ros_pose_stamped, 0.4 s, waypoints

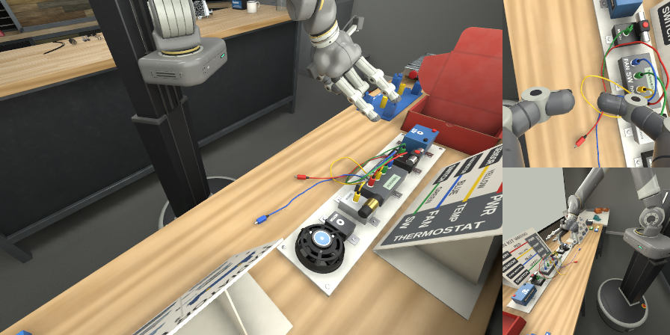R 595 -87 1070, 40 35 -85, 71 -70 5, 22, tips 0 -24 158, 30 124 157, 0 22 160, -30 122 160. Base. Camera 544 -732 1356, -25 70 -67, 95 29 -5
pose: {position: {x: 0.5950, y: -0.0873, z: 1.0700}, orientation: {x: -0.883, y: -0.380, z: -0.262, w: 0.084}}
gripper: {position: 0.0223}
thumb: {thumb_x: 0.0000, thumb_y: -0.0240, thumb_z: 0.1582}
index: {index_x: 0.0303, index_y: 0.1244, index_z: 0.1567}
middle: {middle_x: 0.0000, middle_y: 0.0216, middle_z: 0.1600}
ring: {ring_x: -0.0303, ring_y: 0.1217, ring_z: 0.1597}
base: {forward: 0.0000, left: 0.0000, turn_left: 0.000}

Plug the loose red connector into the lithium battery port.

pose: {position: {x: 0.5726, y: -0.0970, z: 1.0671}, orientation: {x: -0.779, y: -0.572, z: -0.220, w: 0.129}}
gripper: {position: 0.0225}
thumb: {thumb_x: 0.0000, thumb_y: -0.0247, thumb_z: 0.1585}
middle: {middle_x: 0.0000, middle_y: 0.0222, middle_z: 0.1598}
ring: {ring_x: -0.0303, ring_y: 0.1251, ring_z: 0.1564}
base: {forward: 0.0002, left: 0.0000, turn_left: 0.000}
